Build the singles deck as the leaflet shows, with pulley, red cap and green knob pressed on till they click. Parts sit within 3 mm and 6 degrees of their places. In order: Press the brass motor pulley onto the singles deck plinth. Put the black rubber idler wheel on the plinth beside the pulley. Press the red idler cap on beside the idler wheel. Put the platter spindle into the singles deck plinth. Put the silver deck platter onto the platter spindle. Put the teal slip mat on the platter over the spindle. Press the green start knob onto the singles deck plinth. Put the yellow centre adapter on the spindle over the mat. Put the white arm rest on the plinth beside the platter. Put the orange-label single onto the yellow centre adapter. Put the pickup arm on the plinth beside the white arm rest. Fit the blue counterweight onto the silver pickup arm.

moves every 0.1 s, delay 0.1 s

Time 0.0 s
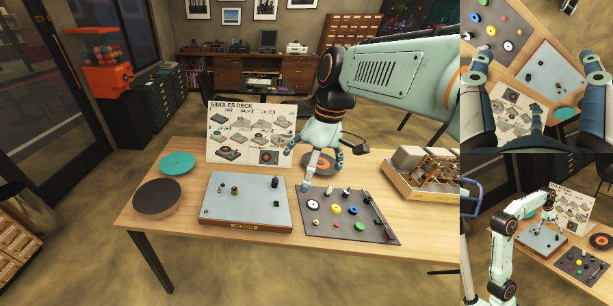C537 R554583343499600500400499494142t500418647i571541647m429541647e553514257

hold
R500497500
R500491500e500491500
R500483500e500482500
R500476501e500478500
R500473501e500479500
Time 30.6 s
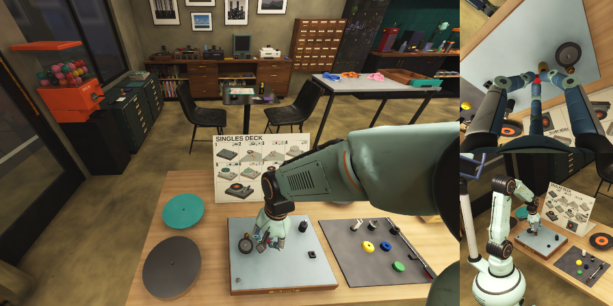C537 R525640322501600499451501587009t500490646i511507646m488507646e545517266

R471511504
R484517502
R494513501
hold
hold
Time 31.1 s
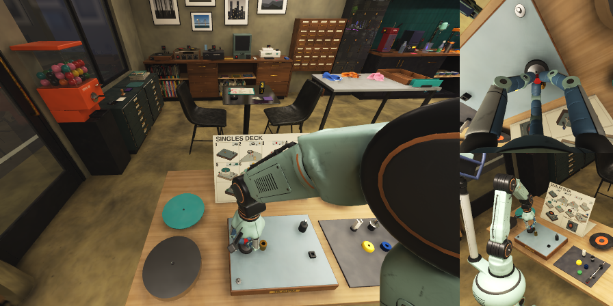C537 R514645323500600499451501587009t500490646i511507646m488507646e541519271

hold
hold
hold
hold
hold
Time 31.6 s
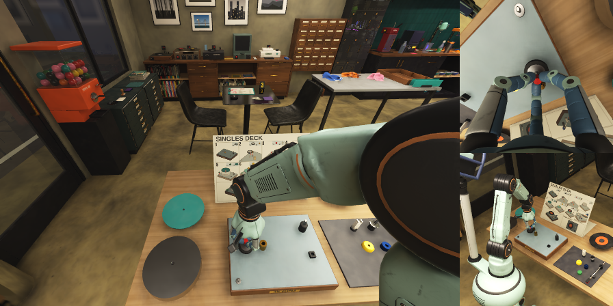C537 R514645323499600499451500587009t500490646i511508646m488507646e541519271

hold
R500503499
R500506498
R500508498
R500508500
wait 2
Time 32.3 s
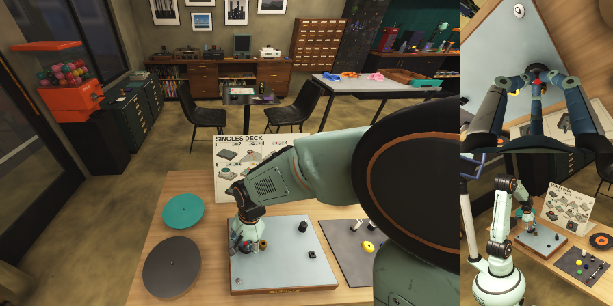C537 R514648323499600499451501587009t500490646i511508646m488507646e540520273

R500500500
hold
Rt500503499i494498498m507497497
R500501500t500501500i498499499m503499499
Rt500499500i501501500m499501500
R500501500t500497500i503502500m497502500
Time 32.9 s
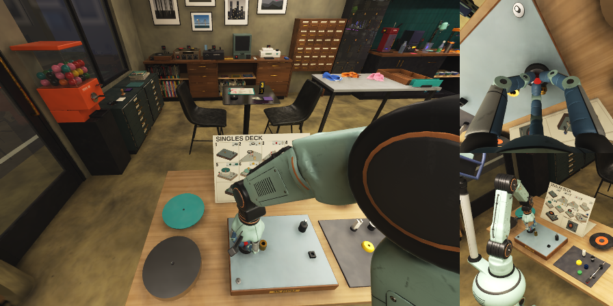C537 R514649323499600499451500587010t500489646i511508646m487507647e540520273

R500499500t500496500i503502500m497502500
R500492500
R500486500t500504500i497497500m504498500
R500490500t500505500i497497500m504497500
R500497500m504497500
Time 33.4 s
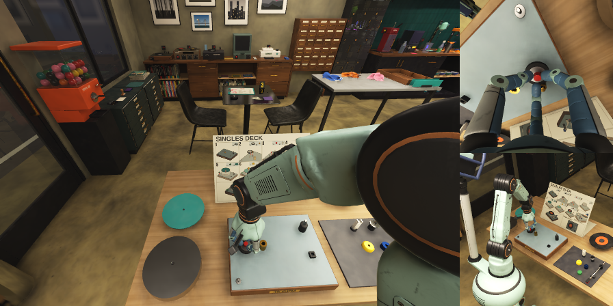C537 R514645323499600499451500587013t500488646i513508646m486508647e541519271

Rt500505500i496498500m504497500
Ri496498500m504498500
Rt500505500i496498500m505498500
R500501500i496497500m505497500
R500504500i496497500m505497500
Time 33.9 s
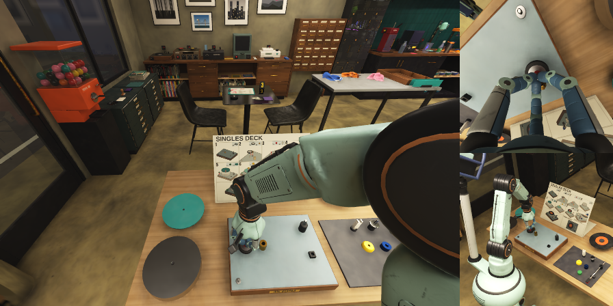C537 R514645323499600499451500587002t500494647i508505647m492505647e541519271

R500507500i495497500
R500508500t500505497i496497497m506496496
R500511499t500509496i491495494m510494494
R500514499t500510495i490494493m512494493
R500516499t500510495i489493493m513493493
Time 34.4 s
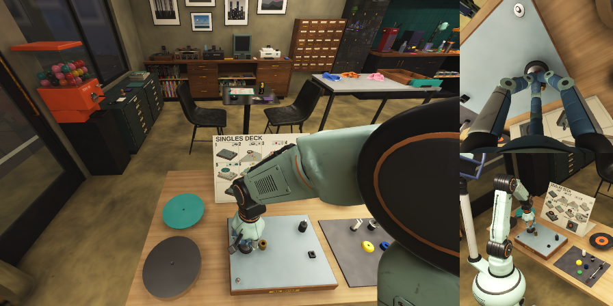C537 R514646323499600500451500587000t500495647i508504647m492504647e540520272

Rt500510495i487493493m514492492
Rt500511494i486492492m515492491
Rt500512494i485492491m516491491
Rt500512493i484491490m517490489
R500513499t500513492i483490489
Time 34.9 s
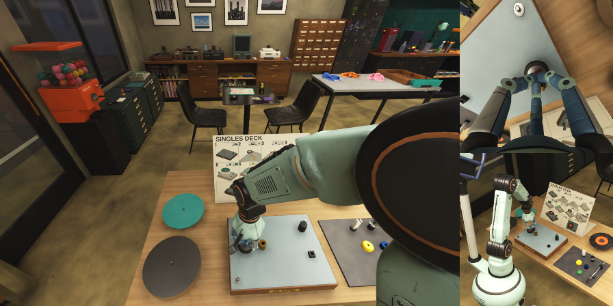C537 R513646324499600500451499587000t500495646i508505647m492504647e540520272

R500501499t500514492i482490488m519489488
R502488499
R515481500t500507495i488493492m513493492
R531481500t500495499i501499498m499499497
R547489502t500486500i509504500m491504499
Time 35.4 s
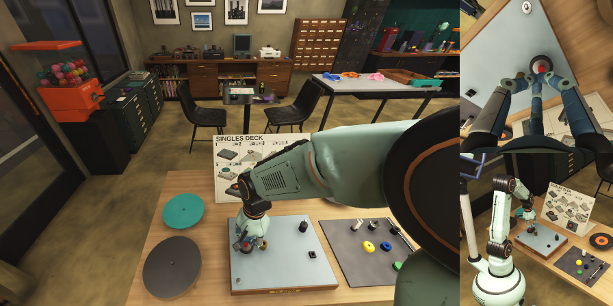C537 R521640323499600499451500587000t500494646i507504646m493504646e544517267

R558495504t500487501i510505501m490505500
R564498505
R567498504
R567498505
R566498507
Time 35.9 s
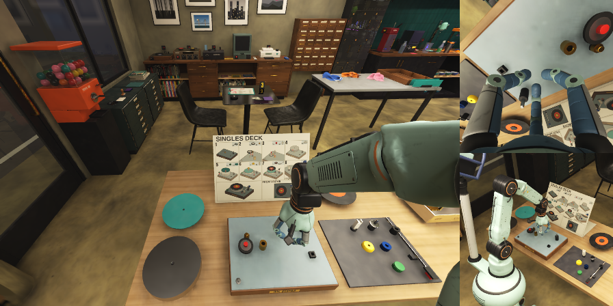C537 R554638325498600499451500587022t500481647i516509647m484509646e553516264

R566498509
R566498510
R566498513
R566499515
R564499517
